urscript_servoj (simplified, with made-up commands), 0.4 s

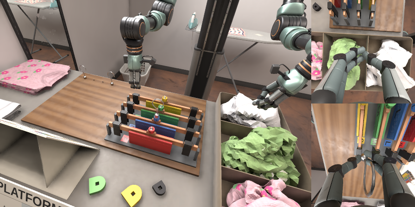R joints 29 8 68 10 -98 -12, 564 -295 992, -2 5 -100, 99 15 -1, 5, tips 0 -11 145, 12 9 146, -12 11 146. L joints 33 5 68 29 -100 3, 588 181 1046, 1 -42 -91, -100 0 -1, 0, tips 0 6 144, 12 -3 146, -12 -3 146. Torso joints 937. Base. Camera 1127 -69 1397, -74 -18 -64, -29 96 6
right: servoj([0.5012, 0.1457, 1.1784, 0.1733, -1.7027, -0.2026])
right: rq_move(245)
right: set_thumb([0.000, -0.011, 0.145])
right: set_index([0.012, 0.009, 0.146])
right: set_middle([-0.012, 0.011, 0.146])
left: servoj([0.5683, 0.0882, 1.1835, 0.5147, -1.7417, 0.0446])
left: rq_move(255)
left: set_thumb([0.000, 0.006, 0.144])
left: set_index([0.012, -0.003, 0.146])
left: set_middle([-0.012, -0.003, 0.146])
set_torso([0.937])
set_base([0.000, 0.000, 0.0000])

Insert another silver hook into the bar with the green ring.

right: servoj([0.6281, -0.0581, 1.0974, -0.0309, -1.7315, -0.1482])
right: rq_move(255)
right: set_thumb([0.000, 0.000, 0.139])
right: set_index([0.012, -0.001, 0.142])
right: set_middle([-0.012, 0.002, 0.142])
left: servoj([0.5673, 0.0882, 1.1855, 0.5154, -1.7426, 0.0451])
left: set_thumb([0.000, 0.005, 0.144])
left: set_index([0.012, -0.002, 0.146])
left: set_middle([-0.012, -0.002, 0.146])
